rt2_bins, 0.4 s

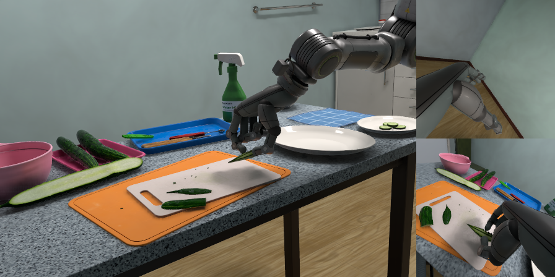R 448 -497 46, 30 5 -95, 17 -99 0, 9, tips 21 36 128, 21 72 130, 7 53 77, -12 50 69, -26 49 62. L 632 318 236, 81 -43 -39, -46 -89 4, 114, tips 18 13 147, 25 -124 148, 5 -124 149, -15 -125 145, -33 -123 122. Camera 985 119 327, -56 -78 -28, -80 59 -8

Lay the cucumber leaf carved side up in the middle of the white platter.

0 64 124 140 128 128 77 255 128 128 128 128 128 128 128 128 128 128 128 128 128 128 128 128 128 128 128 128 128 0 128 128 128 128 128 128 128 128 128 128 128 128 128 128 128
